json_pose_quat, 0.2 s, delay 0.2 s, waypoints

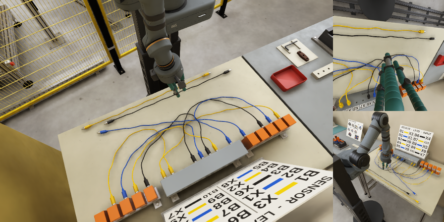R 335 -91 983, 7 25 -97, -73 68 12, 30. Base. Camera 729 -322 1683, -42 17 -89, 44 90 -4
{"arm": {"position": [0.335, -0.091, 0.983], "rotation": [0.081, -0.389, 0.912, 0.102], "gripper": 0.030}, "base": [0.000, 0.000, 0.000]}

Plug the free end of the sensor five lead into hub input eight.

{"arm": {"position": [0.328, -0.097, 0.983], "rotation": [0.084, -0.361, 0.923, 0.100]}}
